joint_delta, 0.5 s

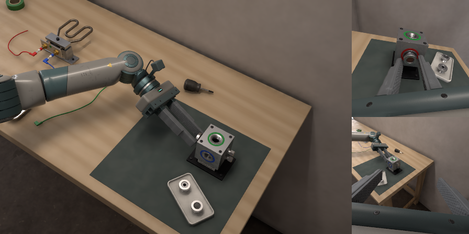R joints -14 58 63 111 -71 87 -25, 440 -563 334, 73 54 -43, 57 -82 -7, 128. L joints 61 4 -63 44 -56 67 -65, 696 -169 62, -20 -92 -35, -93 7 35, 37. Torso joints 725. Camera 125 -377 906, 56 26 -78, 48 -87 5

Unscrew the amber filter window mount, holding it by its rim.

R500500500498500500498500 L383596536798304198111500
